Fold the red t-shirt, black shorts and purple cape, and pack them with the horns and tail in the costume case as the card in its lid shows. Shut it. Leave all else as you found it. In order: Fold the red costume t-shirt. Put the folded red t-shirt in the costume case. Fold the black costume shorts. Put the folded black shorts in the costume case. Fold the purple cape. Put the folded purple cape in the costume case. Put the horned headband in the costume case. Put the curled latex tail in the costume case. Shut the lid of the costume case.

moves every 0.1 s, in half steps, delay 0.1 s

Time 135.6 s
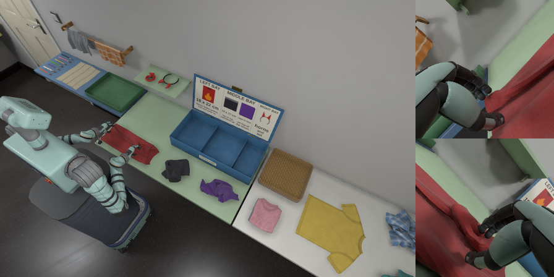C556 R383837449525587543545450574033t513517605i517562605m503562605e385808342 L328838498526586543456550426033t513483605i518438606m503438606e235802441

hold
R500490500496500502500t500498500i500503500m500502500
R500482500490502505500
R500474502483502509500t500494500i500506500m500505500
R500468504479500512500t500498500i500502500m500502500
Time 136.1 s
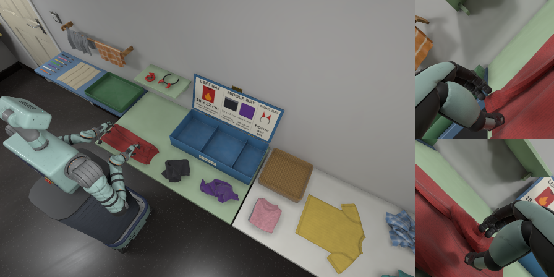C556 R383835449523590538547456576036t512515605i518564605m503564605e384808343 L328838498526586543456550426033t513483605i518438606m503438606e235802442

R498470504479500514500t500493500i500506500m500506500
R498478504479500512500t500498500i500501500m500502500
R502484506477500512500t500493500i500506500m500507500e485508539
R503488510477500514500t500498500i500502500m500502500e486506547
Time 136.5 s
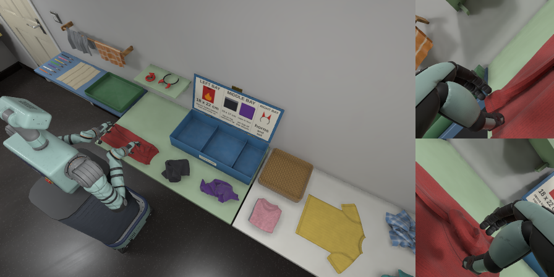C556 R382830450514596522550474583046t512510605i518569605m503569605e381810349 L328838498526586543456550426033t513483605i518438606m503438606e235802442

R505490514477500514500t500493500i500507500m500507500e494504554
R507492517475500514500t500497500i500502500m500502500e503502560
R509492519475500516500t500493500i500507500m500507500e509498565
R508492521477500514500t500497500i500503500m500503500e511496565
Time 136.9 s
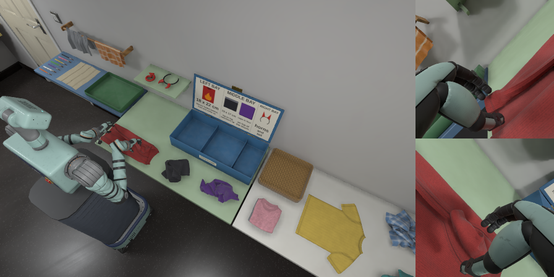C556 R383829453503600504551495586057t512504605i518574606m503574605e380811360 L328838499526586543456550426033t513483605i518438606m503438606e235802441

R508494521479500512500t500492500i500508500m500508500e514492559
R511496519479500512500t500496500i500503500m500503500e516490553
R509498515483500511500t501492500i500507500m500508500e513490543
R507504513487500509500t501496500i500504500m500504500e512492531
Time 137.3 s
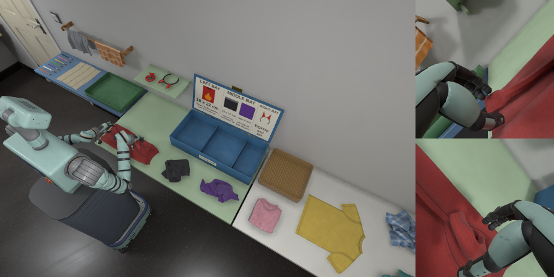C556 R385828458492599486551517585072t512497605i518582606m503582605e383809375 L328838499526586543456550426033t513483605i518438606m503438606e235802441

R505516508489500507500t500493499i500506499m500507500e525490520
R506526506492502505500t500497500i500502500m500503500e535490513
R504526504494500504500t500497499i500503499m501504500e532492506
R504520500496500502500e524494502
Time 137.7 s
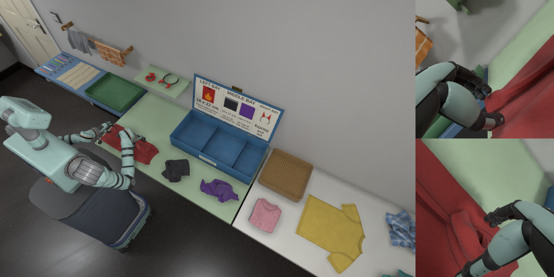C556 R386833459488597479550524583080t513491604i518587605m503587605e388807379 L328839499526586543456550426033t513483605i518438606m503438606e235802441

R502510500m500502500e514496499
hold
Rt500499500
hold
hold
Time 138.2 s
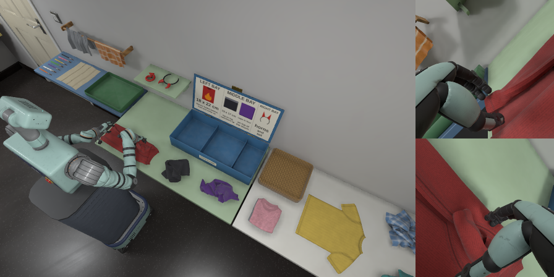C556 R386835460487597478550526583080t513489603i518589604m503589606e391806379 L328838499526586543456550426033t513483605i518438606m503438606e235802441

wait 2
R496498494e506498494
R493498487e509498491
R489498481e503502486
R488498477500500502500
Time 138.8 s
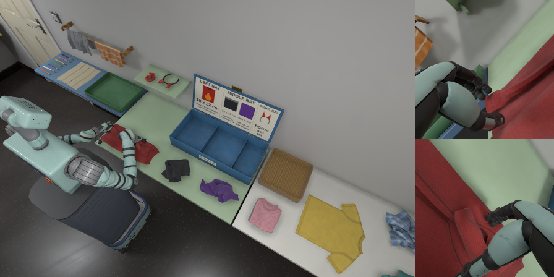C556 R385836458487597478550525583080t513489603i518589604m503589606e392806377 L328838499526586543456550426033t513483605i518438606m503438606e235802441

R486498475
R486498475
R486498475
R486498477
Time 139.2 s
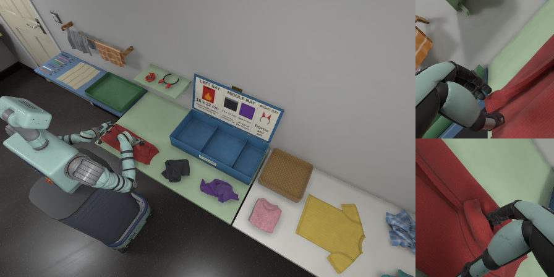C556 R383836454487597478550526583080t513489603i518589604m503589606e391807374 L328838499526586543456550426033t513483605i518438606m503438606e235802441

R486498477
R486498475
R486498475
R486500475
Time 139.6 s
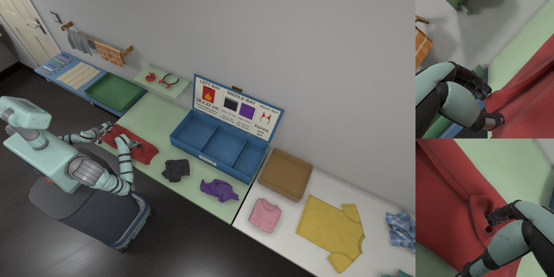C556 R380836449487597478550526583080t513489603i518589604m503589606e388809369 L328838499526586543456550426033t513483605i518438606m503438606e236802442

R486498477
R486498475
R486498475
R486500477e500500480
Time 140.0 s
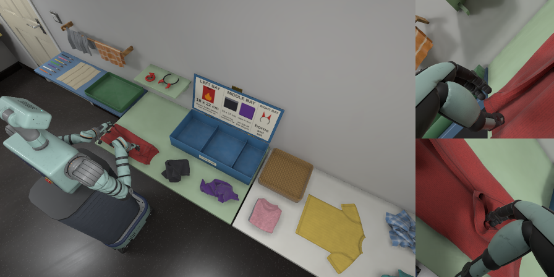C556 R376836443487597478550526583080t513489603i518589604m503590606e386810363 L328838499526586543456550426033t513483605i518438606m503438606e235802441

R486500477e501500480
R488500475e496502478
R488500475
R486500477
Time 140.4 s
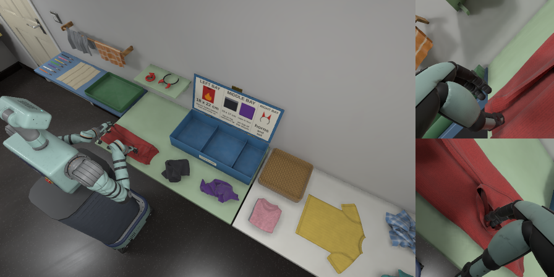C556 R374837438487597478550526583080t513489603i518589604m503590606e385810360 L328838499526586543456550426033t513483605i518438606m503438606e236802441

R487498481
R493498487
R497498492
hold
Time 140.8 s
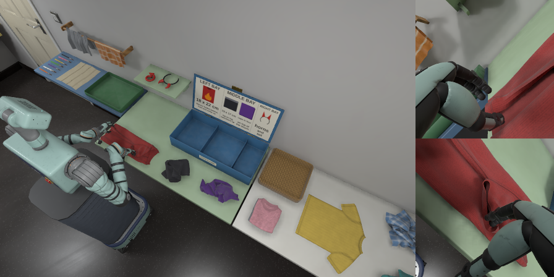C556 R371837434487597478550526583080t513489603i518589604m503590605e384810356 L328838498526586543456550426033t513483605i518438606m503438606e235802441

hold
hold
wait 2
R496498494 L500494500
R493496489 L500490500498502502500t500501500m500499500
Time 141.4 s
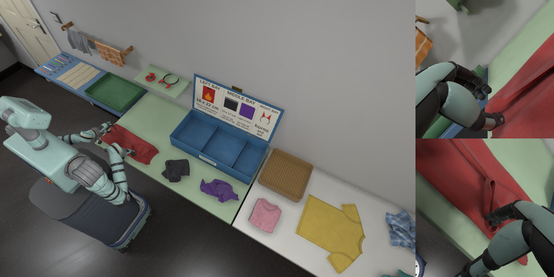C556 R371837434487597478550526583080t513489603i518589604m503590605e384810356 L328838499526586543456550426033t513483605i518438606m503438606e235802441

R489492487 L498484502496504502500
R487486487 L500480504496508502500t500502500i500499500m500498500
R486480493502496500500 L500476504496512504500
R486474501504492498500t500502501i500498501m500498500 L500472504494516506500t500502500i500498500
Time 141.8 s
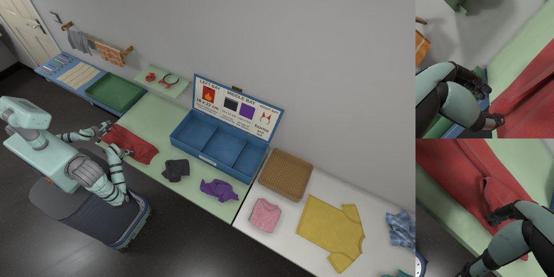C556 R369836432487597478550526583080t513489603i518589604m503590605e382810354 L328836499526588540452548426034t513484605i518437606m503437606e234800445

R483460509508484497500t500506502i500497501 L500466506489522507500t500503500i500497500m500497500
R479452512510476495500t500503501i500498501e512500521 L500462506489528509500t500502500i500498500m500498500
R477456514512470495500t500504501i500496501m500499500 L502464506489532511500t500503500i500497500m500497500
R477466518512468495500t500511502i500491502m500495500 L502472504489534511500
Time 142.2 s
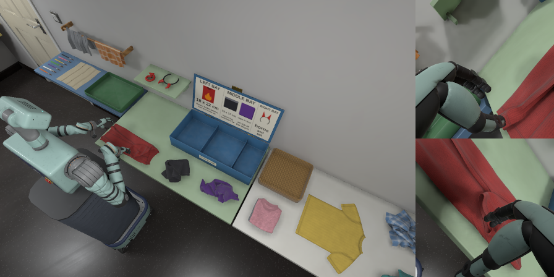C556 R364827434493598483538518591080t513493604i518587605m503588605e384810358 L328829500527592528436539434040t513487605i518435606m503434606e228788462

R474480520510468497500t500502500i500498500 L504482504491532509500
R474492522508470499500t500506501i500501500m500498500 L504490504491530509500
R476496524508470501500t500497499i500508498m500499500 L504492506493530510500
R474498528508470501500t500500499i500504498m500496500 L506492506493530510500
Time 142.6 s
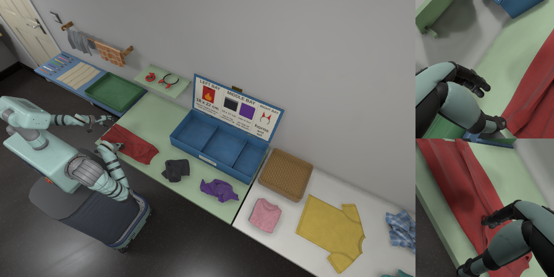C556 R359824439498599489518511598070t513499605i518579607m503584605e388809362 L328826501525595517421531448043t512489605i518433606m503433606e227777472

R474498530508468501500 L506494506493528510500
R474496532506468500500t499502499i500497499m500495500 L506494506495528510500
R471496534506468502500t499502500i500500499m500499500 L506494506497530510500
R471496538506468502500t500511501i500498500m500496500e529480546 L506494506497530510500
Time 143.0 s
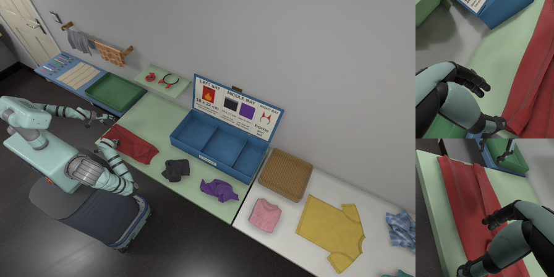C556 R354824446501600494494506600068t513499605i517580607m503580605e395807370 L329825503521597508409523465043t512489605i518433606m503433606e230763483

R471498538506466502500t500503500i500502499m500496500e526480550 L508494505497528510500
R469498538506466502500t500503500i500498499m500495500e518482548 L508494505497528510500e553420546
R471496534504470502500i500494499 L506496502497526508500
R476496530504474502500i500497500 L506494496497526508500e566420535
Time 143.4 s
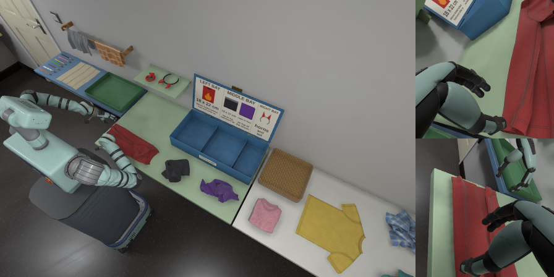C556 R347824455501600498468502595060t513505605i518579606m503576605e399803381 L331825504515599502402516486043t512489605i518433606m503433606e239748493

R474498530504474502500t500502500i500495500m500497500 L504496500499524508500
R470496532502472502500t500505500 L504496506503524510500
R465498536500470502500t500499500i500501500m500499500 L504498500501530508500
R461504537500468502500t500501500i500497500m500498500 L504504496500532506500
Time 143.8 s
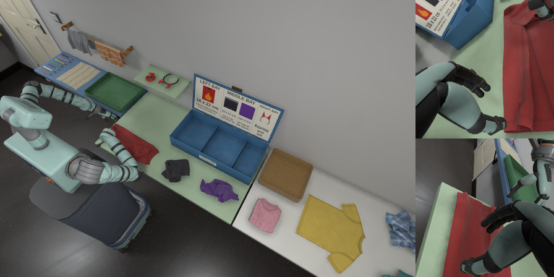C556 R339824464500600499446500584052t513508605i517573605m503572605e400798394 L332825506509600500401509508043t512489605i518433606m503433606e247742497

R461514537502468500500t500506500i500494500m500497500 L506510494500532506500
R461522539502468500500t500499500i500500499m500499500 L511520493501532508500
R459530539500468502500t500502500i500497500m500497500 L513528493502532506500
R457536539500468502500t500503500i500497500 L513532491504532506500
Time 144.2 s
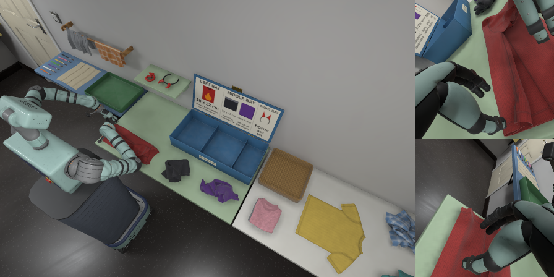C556 R331827472500600500429501571047t513510605i517570605m503570605e396794402 L333828505504600499404504529043t512489605i518433606m503433606e250748497

R459536535502470500500t500499499i500499500m500499499 L511532491504528504500
R466528526502478500500t500500499i500499500m500499500 L509524493502522504500
R477518516502486500500t500501500 L506516494502516502500
R490508505
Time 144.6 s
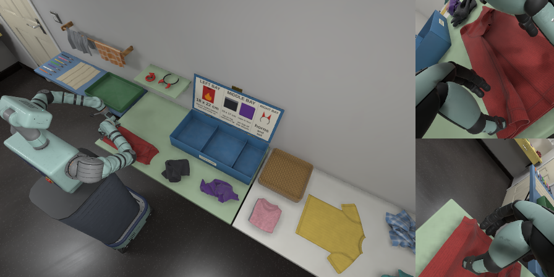C556 R323835480500600499416500554046t513509604i517569605m503568605e388790412 L335835504501600499413501549043t512489605i518433606m503433606e256755497

Rt500501500
L500496496
R502496498
hold
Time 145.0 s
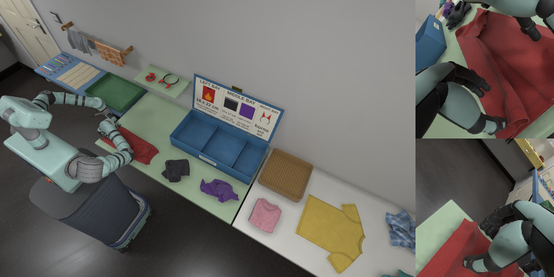C556 R321837481500600500414500552044t513511604i517568605m503568605e386790413 L335836504500600500414500552043t512489605i518433606m503433606e258756497

hold
R500500496 L500500498
R500504496 L502504498500500502500
R500508496 L502506500
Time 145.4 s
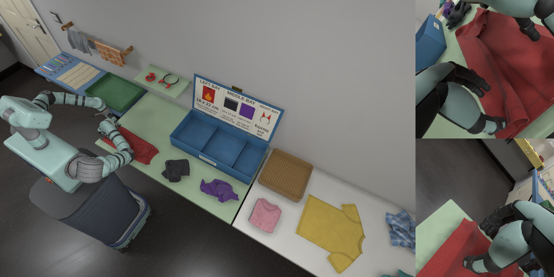C556 R321837481500600500414500552045t513511604i517568605m503568605e386790413 L335837504500600500414500552043t512489605i518433606m503433606e258756497

R500508496 L502508500
R498506496 L502508498
R498506496 L500506498
R500504496 L500504500
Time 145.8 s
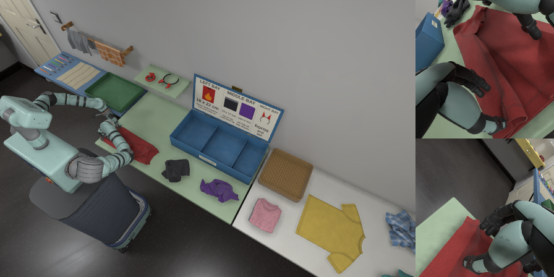C556 R321839481500600500414500552045t513511604i517568605m503568605e385791412 L336839504500600500414500552043t512489605i518433606m503433606e259758496

L500500498
hold
hold
hold
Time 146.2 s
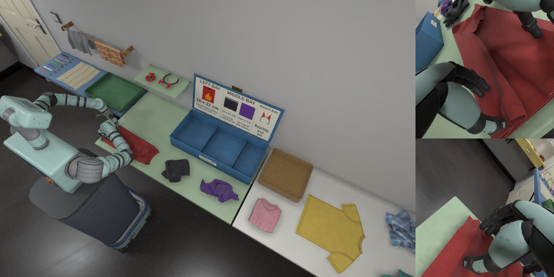C556 R321840481500600500414500552045t513511604i517568605m503568605e385791412 L335840505500600500414500552043t512489605i518433606m503433606e259759496

L500496498
hold
R500496496
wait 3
R500502498 L500500498
R500506498 L500502498
R500506498 L500502496
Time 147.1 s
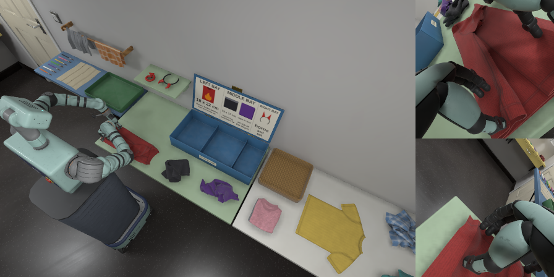C556 R321841481500600500414500552045t513511604i517568605m503568605e385791412 L335841505500600500414500552043t512489605i518433606m503433606e259759496

R500508496 L500502496
R500508496
R500506498 L502500498
R502506498 L502500498
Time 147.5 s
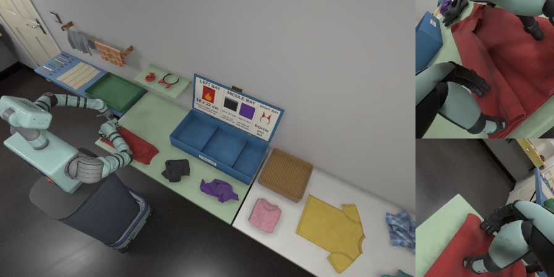C556 R321843481500600500414500552044t513511604i517568605m503568605e384792412 L335842505500600500414500552043t512489605i518433606m503433606e260760496

hold
Ri501500500 L500498498
Rt500501500
Rt500502500i500498500m500498500 Lt500498500i500502500m500502500
Rt500506500i500496500 L500498498t500495499i500503499
R502502496t501514498i500492499m500496499 L500500498t501491499i500506499m500503499
